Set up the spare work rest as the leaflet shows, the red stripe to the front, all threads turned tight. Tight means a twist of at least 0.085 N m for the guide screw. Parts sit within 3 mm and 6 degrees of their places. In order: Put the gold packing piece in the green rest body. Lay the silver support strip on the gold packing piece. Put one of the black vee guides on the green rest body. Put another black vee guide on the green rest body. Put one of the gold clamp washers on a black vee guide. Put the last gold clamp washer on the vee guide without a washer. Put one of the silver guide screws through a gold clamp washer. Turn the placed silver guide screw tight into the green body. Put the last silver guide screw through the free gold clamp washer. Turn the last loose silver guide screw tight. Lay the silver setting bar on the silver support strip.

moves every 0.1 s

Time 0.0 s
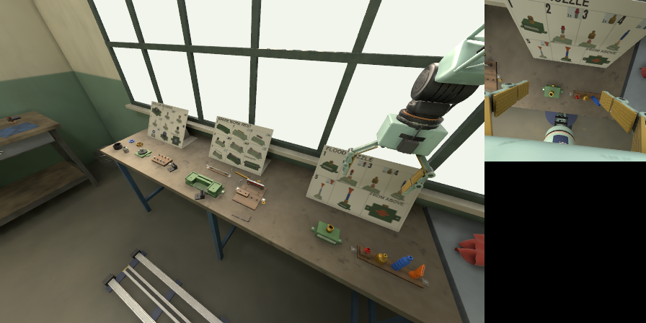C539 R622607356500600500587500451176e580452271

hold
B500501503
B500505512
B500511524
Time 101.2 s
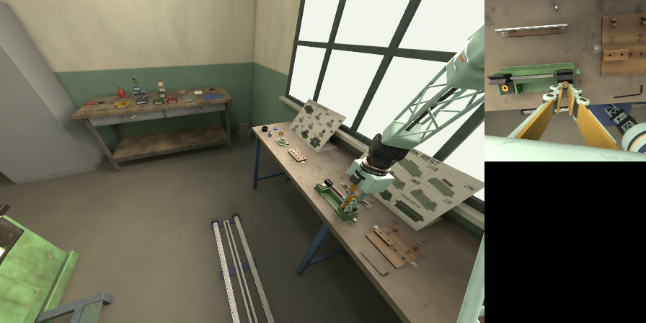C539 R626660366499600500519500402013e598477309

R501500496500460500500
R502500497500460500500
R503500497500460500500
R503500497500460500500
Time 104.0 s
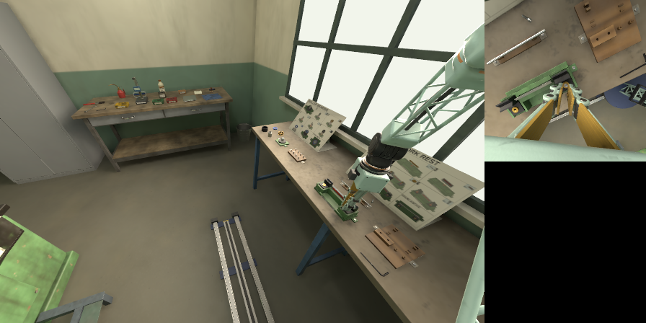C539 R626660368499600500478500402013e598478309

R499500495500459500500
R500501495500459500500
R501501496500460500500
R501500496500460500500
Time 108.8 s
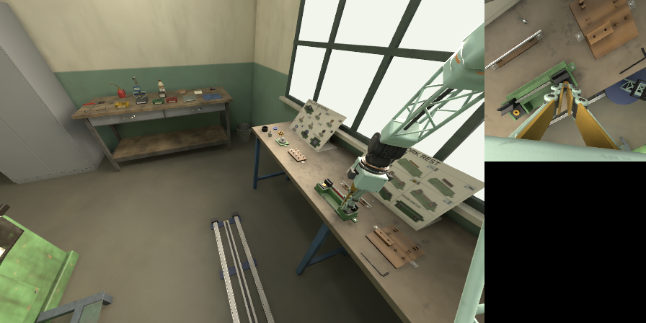C539 R626661368499600499460499408008e598478310

R502499502501521499500
R501499501501510499500
hold
R500499500
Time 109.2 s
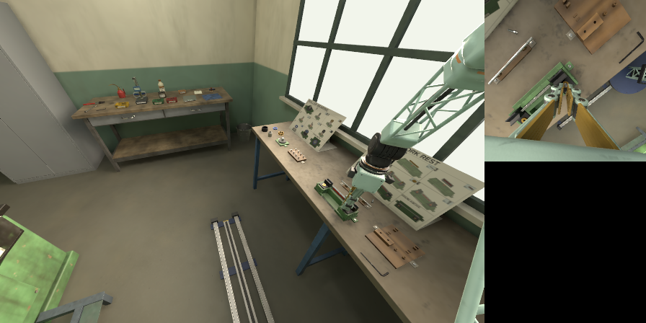C539 R626661369500600500447500415008e598478310

R500499500500500500500
hold
hold
hold
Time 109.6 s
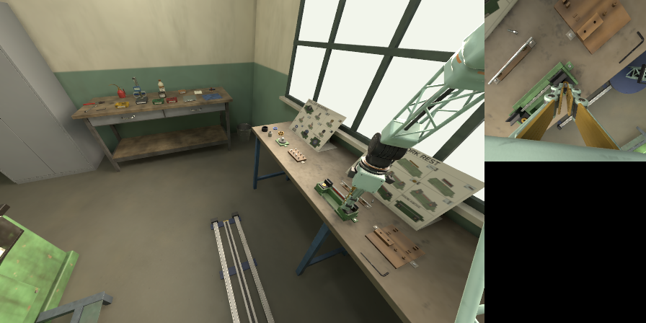C539 R626661369500600500447500415008e598478310

hold
hold
hold
R499498499500491500510
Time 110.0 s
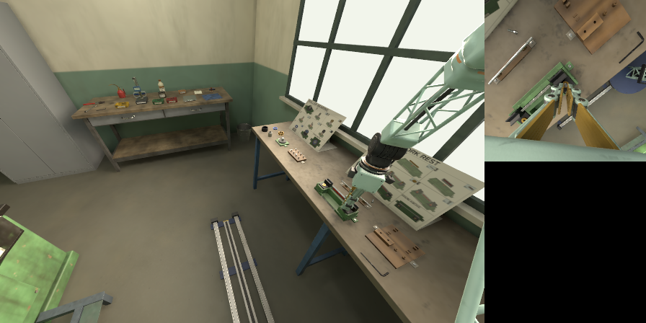C539 R626661369500600500449500414008e598478310

R499498498500481500505
R499498497500471500500
R499500496500463500500
R500501496500460500500
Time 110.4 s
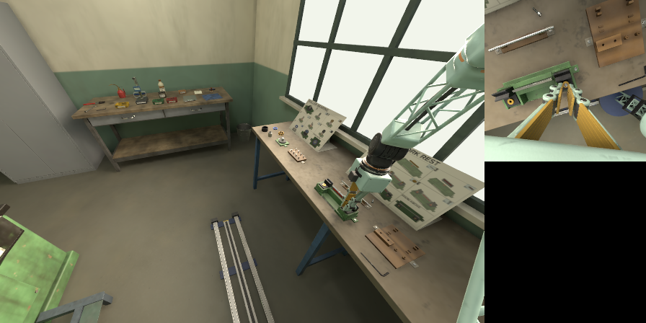C539 R626660367500600500494500400013e598477309

R500500495500460500500
R501500496500460500500
R501500496500460500500
R502500497500460500500
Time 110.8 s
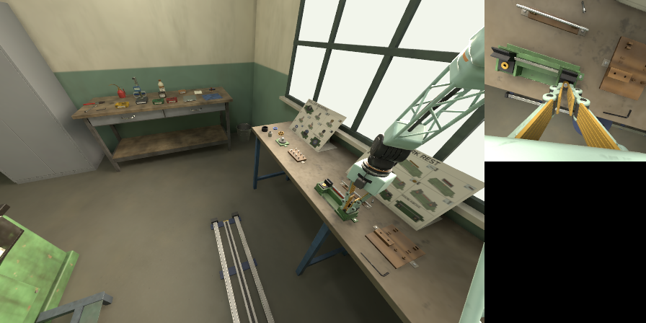C539 R626660366499600500547501411013e598477308

R503499497500460499500
R504500497500460499500
R503500497499466500500
R502500498499476500487
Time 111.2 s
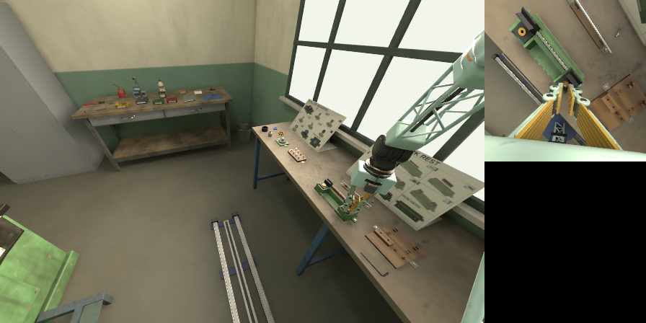C539 R627660364500600500590500456013e599477307

R500500500500494500500
R499500501500512500500
R499500501500520500500
R499500502500521500500
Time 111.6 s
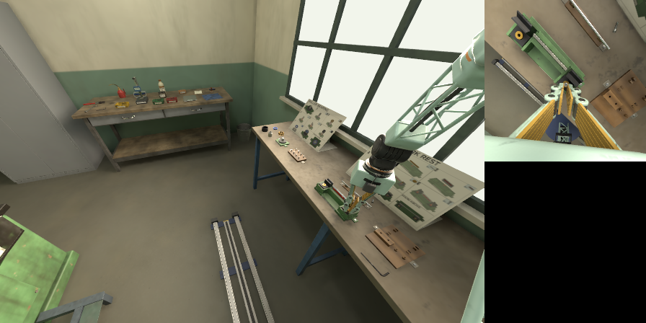C539 R627660364500600500582500443008e599477307

R499500501500515500500
R500500501500507500500
hold
hold
